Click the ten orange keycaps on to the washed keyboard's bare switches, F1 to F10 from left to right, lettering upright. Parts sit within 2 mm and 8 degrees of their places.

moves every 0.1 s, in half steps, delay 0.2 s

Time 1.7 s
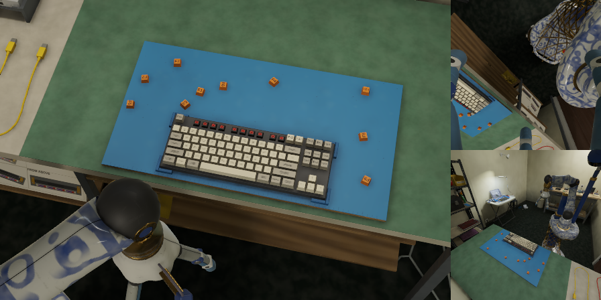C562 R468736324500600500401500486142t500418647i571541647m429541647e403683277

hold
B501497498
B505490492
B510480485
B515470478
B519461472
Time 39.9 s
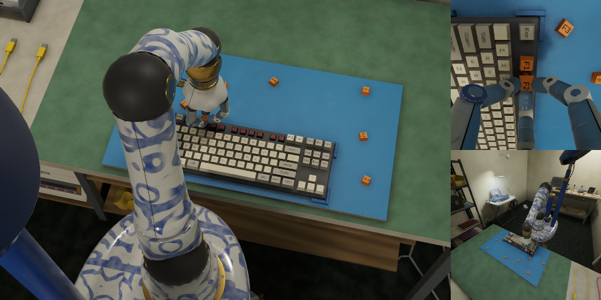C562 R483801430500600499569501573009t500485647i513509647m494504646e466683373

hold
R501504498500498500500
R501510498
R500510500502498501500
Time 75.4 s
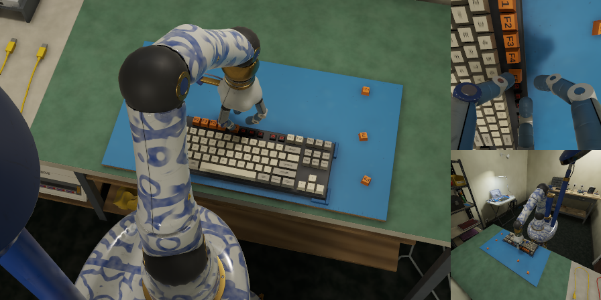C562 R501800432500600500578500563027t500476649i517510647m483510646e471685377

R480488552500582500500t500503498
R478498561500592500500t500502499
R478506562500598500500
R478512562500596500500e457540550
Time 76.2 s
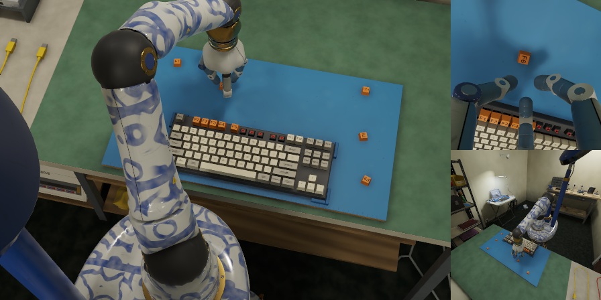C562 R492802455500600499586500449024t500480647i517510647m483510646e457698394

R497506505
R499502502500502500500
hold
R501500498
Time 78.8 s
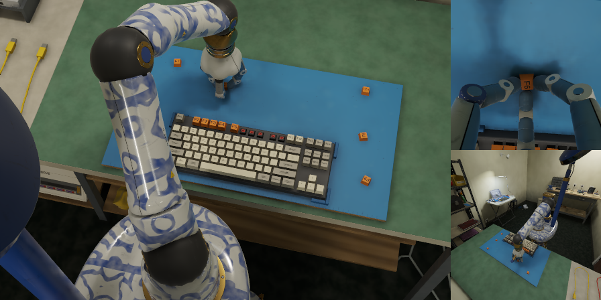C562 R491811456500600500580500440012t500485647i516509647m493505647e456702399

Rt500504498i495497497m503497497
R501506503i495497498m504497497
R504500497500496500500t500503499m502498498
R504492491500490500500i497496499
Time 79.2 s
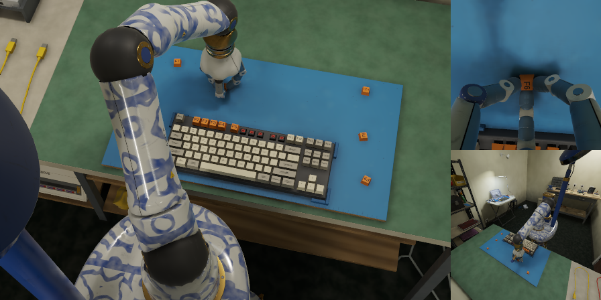C562 R491811456500600500580500440009t500486646i514509646m495504646e456702399

R510476478500470500500m502499499
R518456457500442500500
R526448439500418500500
R530448430500404500500
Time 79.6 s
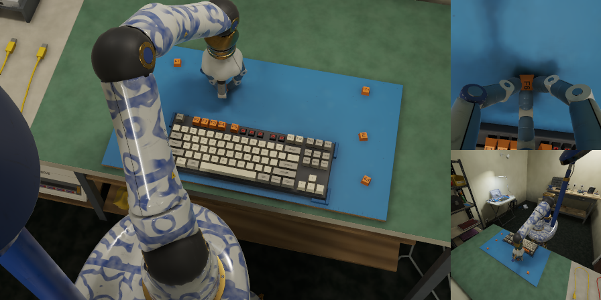C562 R493808452500600500589500455009t500486646i514509646m495503645e459697393

R533460425500398500500
R533480425500396500500
R529498432498404499500
R525512441498420499500
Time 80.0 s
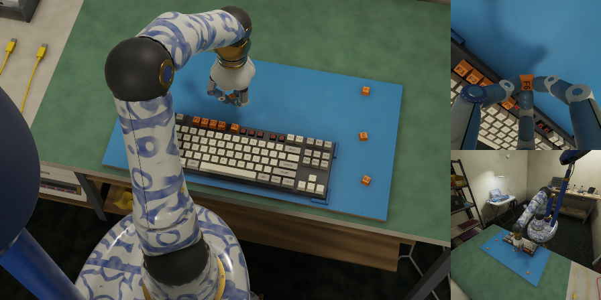C562 R500798435500600501593500536009t500486646i514509646m495504646e469685378

R519518460498444499500
R509514480497472501500
R503508493497490501500
hold
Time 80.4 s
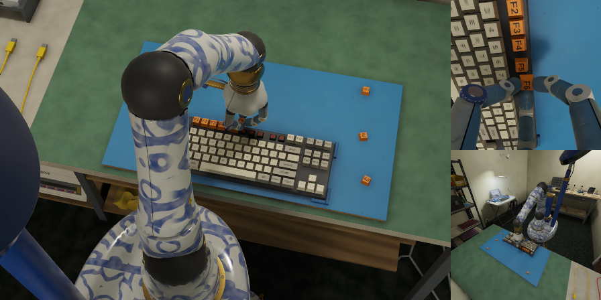C562 R504801426500600501570499571009t500486646i514509646m495504646e473683374

R501502498
hold
R500500500
R500502500500502500500
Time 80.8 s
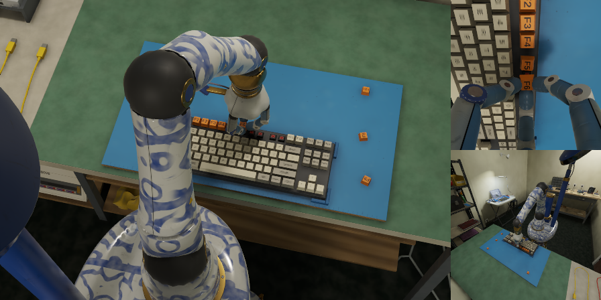C562 R504802425500600500568500573009t500486646i514509646m495504646e473684374

R500506500500504500500t500504498i497495498m501499500
R500508500
R500508500
R500508500
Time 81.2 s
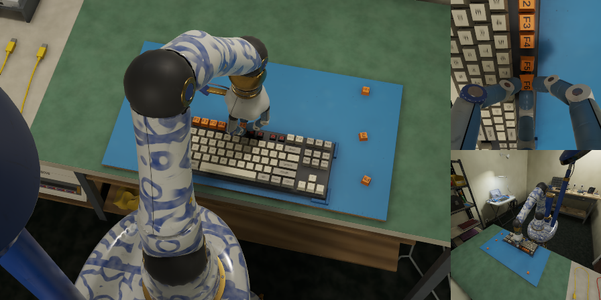C562 R504803425500600500570500572009t500486646i515508646m495504646e473684375

hold
R500502500
hold
hold
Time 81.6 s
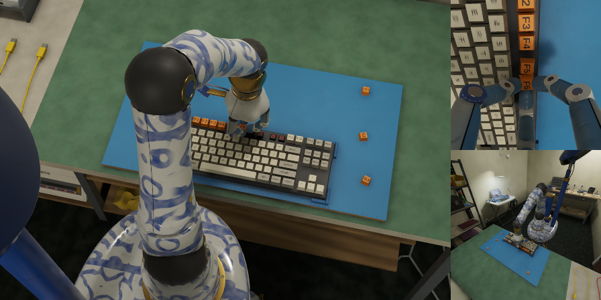C562 R504804425500600500570500572009t500486646i515508646m495504646e473684376

hold
Rt500502499i498498499m501500499
Rt500499500i499500500m501500500
Ri501500500m499501500
Rt500498500i502501500m498501500
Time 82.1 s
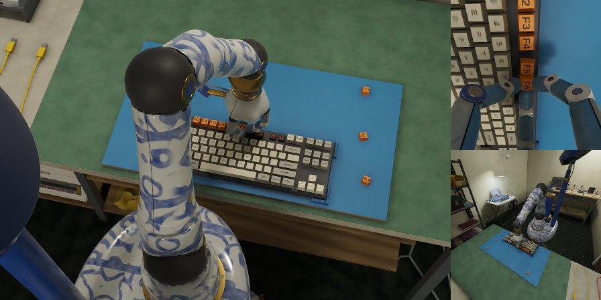C562 R504804425500600500570500572009t500485646i515509647m495504646e473684376

Rt500498500i502501500m497501500
Rt500497500i503501500m497502500
Rt500496500i503501500m497502500
Rt500496500i501500500
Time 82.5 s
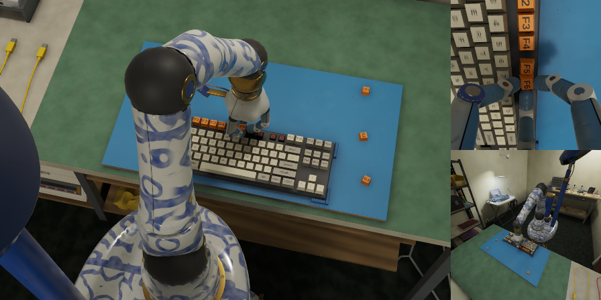C562 R504804425500600500570500572014t500484646i517510647m493505646e473684376

R500500500t500496500i499499499
Rt500496501i497499500
R500498500
R501496498t500496502
R501492498
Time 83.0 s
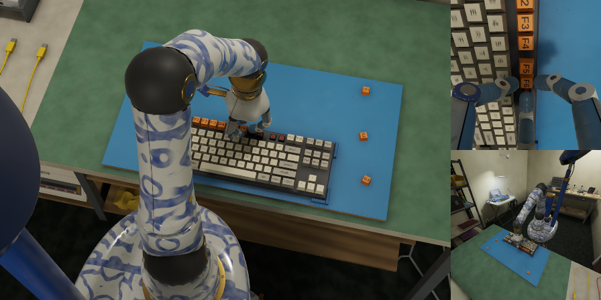C562 R504804425500600500570500572017t500481645i516509647m491506646e473684376

R500488500
R500486500t500500501m498501501
R500486500t500503500m493503501
R500490500
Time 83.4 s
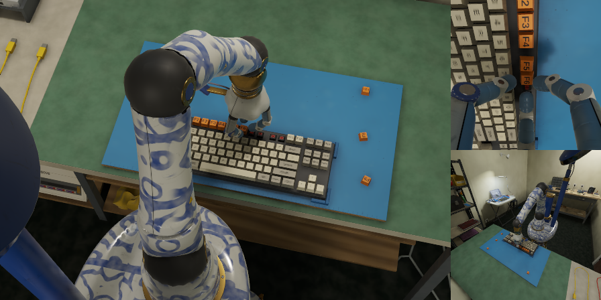C562 R505801425500600500570500571018t500478647i516509647m490506646e473684374

Rm495502500
hold
hold
R501500507
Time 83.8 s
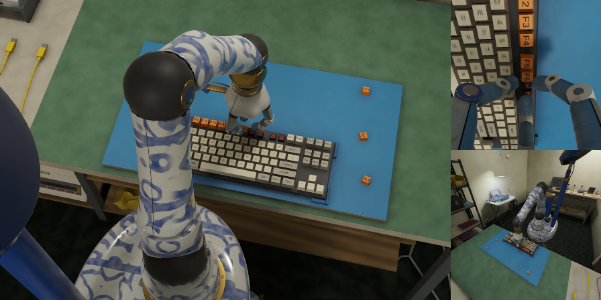C562 R505800425500600500570500572021t500481647i516509647m484509647e473683373

R505500513
R508504517
R506508516
R504512511
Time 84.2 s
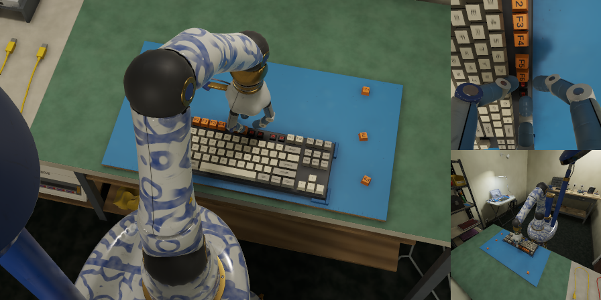C562 R505801428500600500570501572021t500481647i516509647m484509647e473684376

R501514503
R500514500
R500514500
R502518501
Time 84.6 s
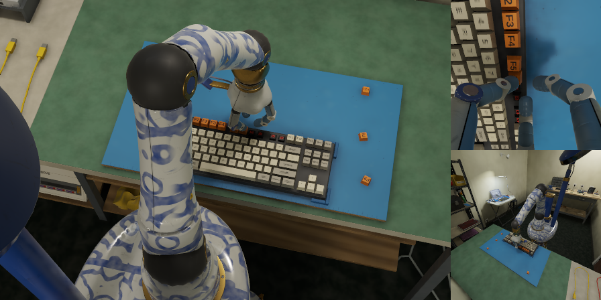C562 R506803429499600499570501572020t500482646i516509647m484509647e474686378

R502520501t500498501
hold
Rt500496503
hold
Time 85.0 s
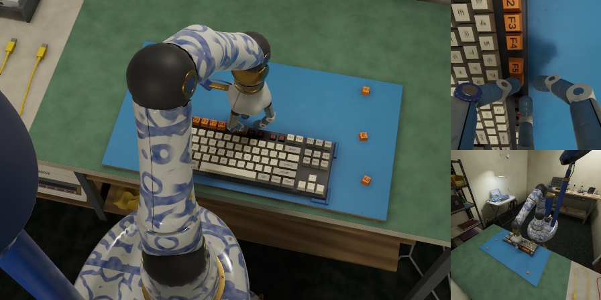C562 R505804428499600499570502572019t500484644i516509647m484509647e474686379

Rt500495504
R503516504t500493504i501501500m499501500
R503502504
R503488504t500492505
R499482502
R493482506t500499500
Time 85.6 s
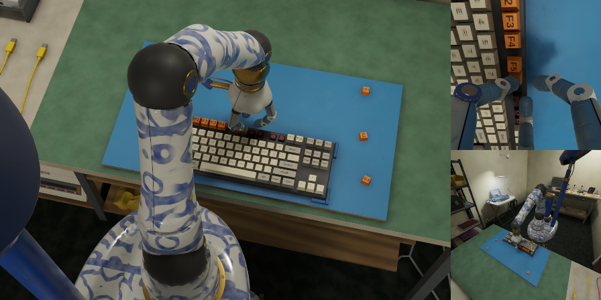C562 R506802429499600499570501572024t500478648i517510647m483510647e474686378

R477480525501496498500t500503498
R461480546501494498500t500504497e477504511
R442486568500490500500e471514529
R427496585500486500500e469524543
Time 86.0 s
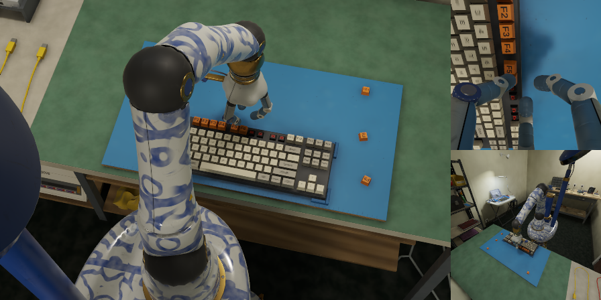C562 R499798436500600500567500574024t500479647i517510647m483510647e471685378

R422500592502486501500
R419502593502486501500
R419508593502486501500
R420516591502486501500
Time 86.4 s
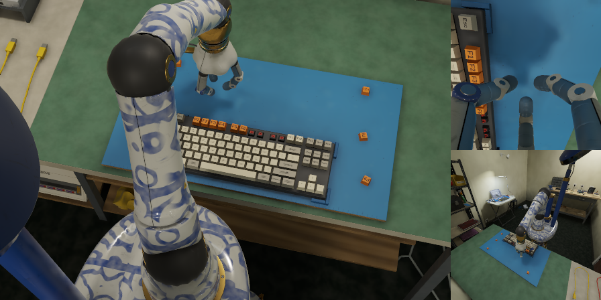C562 R484797454500600499560500580024t500480646i517510647m483510647e464692388

R429524582502488501500
R442530568502490501500
R462524544502492501500
R483514523
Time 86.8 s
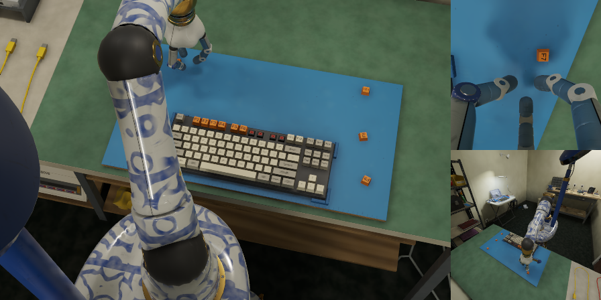C562 R469802472501600499552500585024t500480646i517510647m483510647e458703400

hold
R499502502
hold
hold
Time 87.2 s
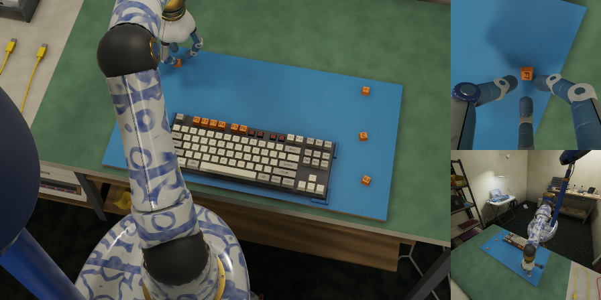C562 R466804475500600500551500586024t500480646i517510647m483510647e457706403

R504512500
R505524498500502500500
R505526498
R503524499
R500518500
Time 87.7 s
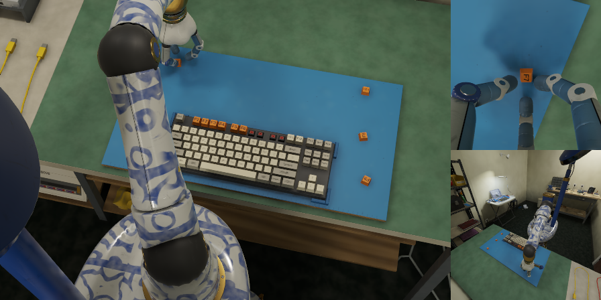C562 R467808475500600500552500586024t500480646i517510647m483510647e457707404

R500512500
hold
hold
hold
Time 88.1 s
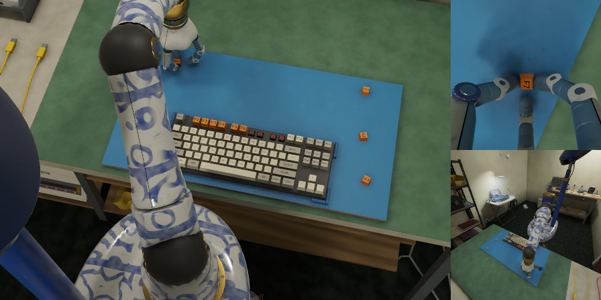C562 R467811475500600500552500586023t500480646i517510646m483510646e457708405

Rt500504500i496498500m504497500
hold
Rt500504500
Rt500504501i495497500m505497500
Rt500499500i500499500m505497500
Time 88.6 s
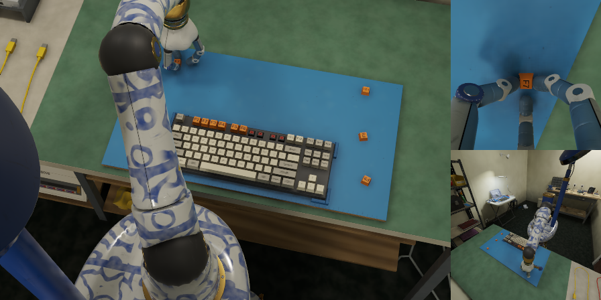C562 R467811475501600500552500586018t500483646i514509647m485509647e457708405

Rt500499500
Rm507496499
Rm507496499
Rm507495499
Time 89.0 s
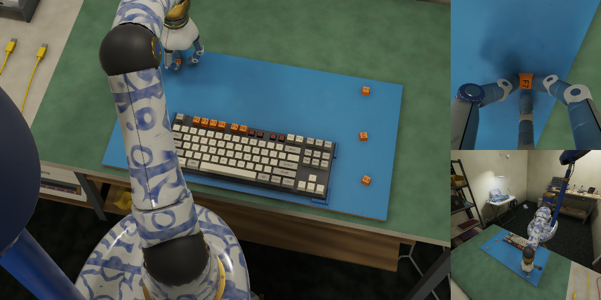C562 R468811475501600500552500586017t500483647i514508647m486508648e457708405

R496506500m508495498
Rm509495498
Rt500502499i497498499m507496497
Rt500504498i495497497m509495495
hold
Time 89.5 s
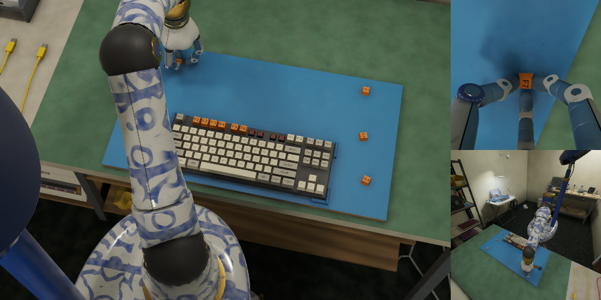C562 R468810475501600500552499586015t500483647i514508647m488507649e457708405

R499502497501502503500t500504499i496497498m506496497
R509492491m502498499
R524476472499504502500
R546458444500506500500i497496499
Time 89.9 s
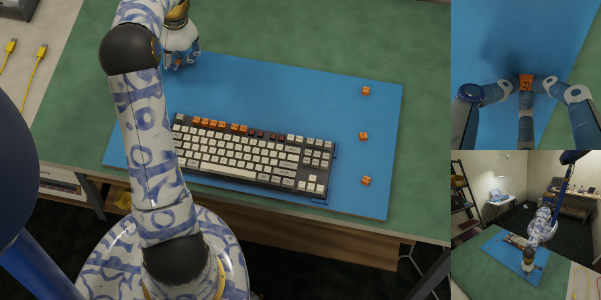C562 R468810473500600500553500585008t500484647i512508646m495503646e458707404

R565450422500508500500
R576448408498510499500
R583458402498512499500
R584476400498512499500i497495498m502500499
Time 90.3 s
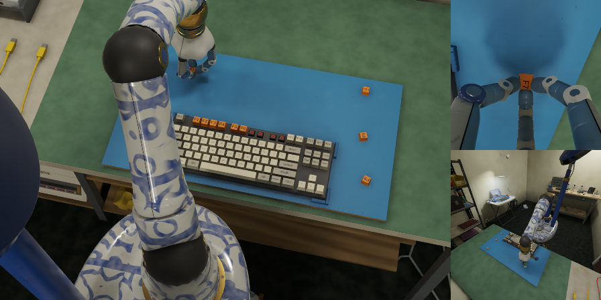C562 R483799456500600501558499581008t500484647i513508647m495503646e464694391

R584490400498512499500e525466446
R583498402497512501500
R575506409496512500500
R563516426496510498500
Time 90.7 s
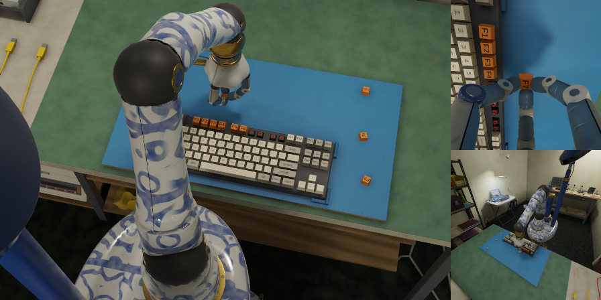C562 R499797436499600501565499576008t500484647i513507647m496503645e471685378

R543518450
R523514473498502499500
R509508491
hold
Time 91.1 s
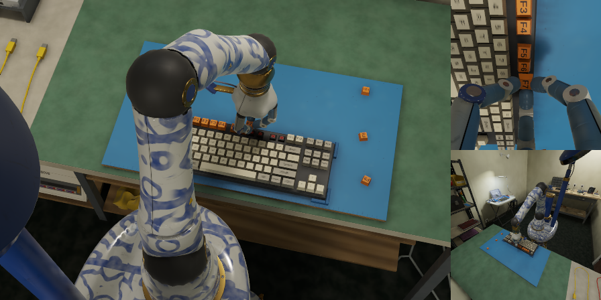C562 R509801424500600500568500573008t500484647i513507647m496503645e474684374

hold
R500500500i497496498m500499500
hold
R500504500
R501508503500498500500
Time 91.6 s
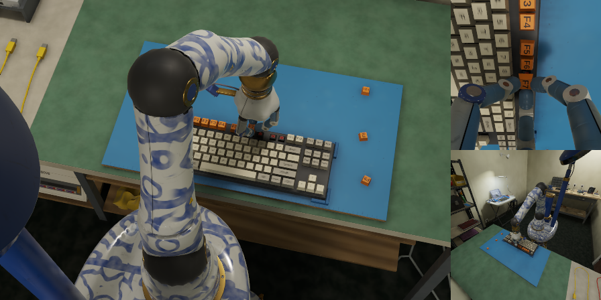C562 R509801424500600500568500573008t500484647i513507647m495503646e474684375

R501510503m502499499
R500510500
R501508498
hold
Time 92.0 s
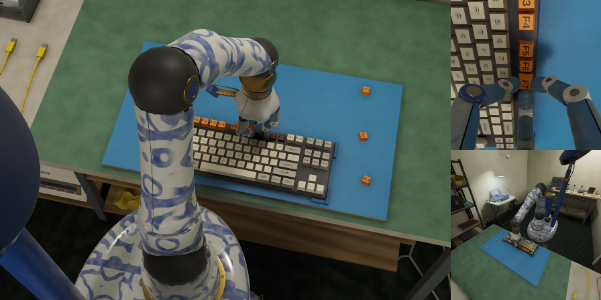C562 R509803425500600500568500574008t500484647i513507647m495503645e475685377

R500502500
hold
hold
hold
